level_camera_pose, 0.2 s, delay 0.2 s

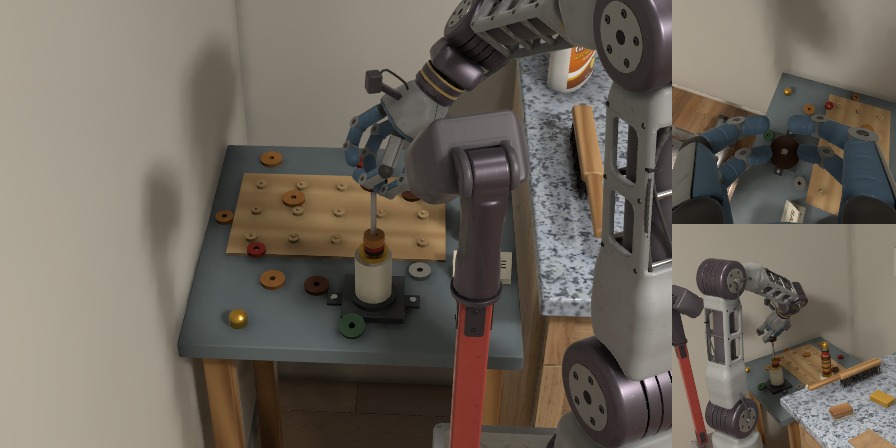R 11 893 1174, -62 77 -17, -27 -1 96, 16, tips 19 -21 129, 18 11 128, -18 22 131, -18 -21 131. Camera 1118, -1 64 77, 100 2 0
R503723544438577483473499596016t500500500i500500500m500500500r500500500

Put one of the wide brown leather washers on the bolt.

R503734544438577483473499596016i500499500m500491496r500508497
